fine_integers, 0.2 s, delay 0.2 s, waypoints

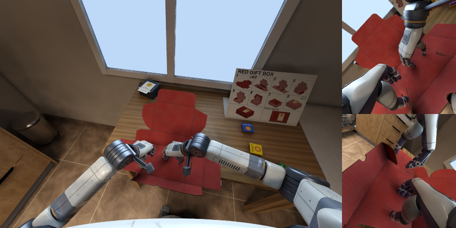R 405 -13 19, -1 -4 -100, 36 93 -4, 51, tips 15 13 125, 22 80 125, 4 79 125, -12 80 122, -27 83 109. L 383 111 80, -9 5 -99, -88 47 10, 50, tips 16 -15 124, 21 -79 126, 4 -80 125, -12 -80 122, -27 -82 109. Base. Head 0 50. Camera 126 0 708, 64 0 -76, 0 -100 0
40458,-1334,1890,-5724,-30872,686,5126,1511,1345,12452,2162,8003,12535,437,7940,12540,-1241,8037,12171,-2722,8267,10901,38262,11101,8004,15855,-26478,-1339,5003,1615,-1468,12450,2092,-7936,12560,414,-8005,12535,-1237,-8025,12166,-2736,-8223,10903,0,0,0,1,8715

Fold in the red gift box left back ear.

40097,-1704,1110,-5644,-30760,1147,5147,1476,1417,12456,2236,7954,12552,452,7967,12529,-1244,7991,12166,-2716,8226,10899,42019,13649,10829,15790,-26649,-791,5088,1615,-1379,12365,2093,-8047,12560,410,-8015,12538,-1290,-8030,12128,-2736,-8226,10901,-8,-3,2,1,8713
